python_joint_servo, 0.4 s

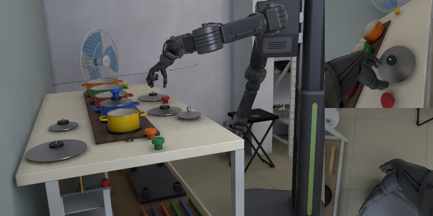R joints 7 24 -60 27 132 -11 29, 276 -277 441, 27 72 -63, 10 -68 -73, 81, tips 13 -10 103, 18 89 104, 3 90 105, -11 90 102, -24 88 86. L joints 76 46 -88 106 46 -64 60, 562 143 924, 1 1 -100, -99 17 -1, 48, tips 12 -9 105, 20 -70 105, 5 -69 105, -8 -34 53, -18 -33 47. Torso joints 727. Base. Camera 172 1572 1177, 25 -94 -24, -97 -24 -6
right.servo_j([0.118, 0.413, -1.039, 0.470, 2.296, -0.186, 0.506])
right.gripper.move(0.081)
right.move_thumb(0.013, -0.010, 0.103)
right.move_index(0.018, 0.089, 0.104)
right.move_middle(0.003, 0.090, 0.105)
right.move_ring(-0.011, 0.090, 0.102)
right.move_little(-0.024, 0.088, 0.086)
left.servo_j([1.332, 0.797, -1.540, 1.853, 0.806, -1.111, 1.052])
left.gripper.move(0.048)
left.move_thumb(0.012, -0.009, 0.105)
left.move_index(0.020, -0.070, 0.105)
left.move_middle(0.005, -0.069, 0.105)
left.move_ring(-0.008, -0.034, 0.053)
left.move_little(-0.018, -0.033, 0.047)
torso.move(0.727)
base.move(0.000, 0.000, 0.000)

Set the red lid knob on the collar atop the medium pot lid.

right.servo_j([0.120, 0.412, -1.039, 0.466, 2.296, -0.188, 0.506])
left.servo_j([1.290, 0.991, -1.541, 2.020, 0.792, -1.067, 1.032])
left.gripper.move(0.049)
left.move_thumb(0.012, -0.008, 0.105)
left.move_index(0.020, -0.071, 0.105)
left.move_middle(0.005, -0.070, 0.105)
left.move_ring(-0.008, -0.034, 0.055)
left.move_little(-0.018, -0.033, 0.050)
